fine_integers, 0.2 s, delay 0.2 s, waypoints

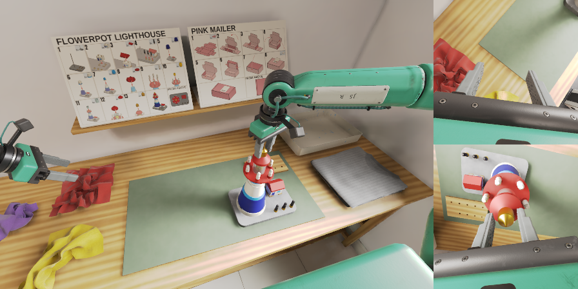R 499 -268 1128, 0 0 -100, -36 93 0, 36. L 593 317 1103, 28 -50 -82, -87 -50 0, 68. Base. Head -15 44. Camera 135 -21 1554, 70 -19 -69, -26 -97 0
49914,-26759,112766,-5763,30836,12,3620,59330,31698,110322,23681,-13713,7468,6830,0,0,0,-2586,7630

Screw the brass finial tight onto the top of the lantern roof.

49897,-26733,112762,-5731,30858,-5,20,59341,31680,110319,23682,-13710,7475,6830,67,-12,6,-2473,7639
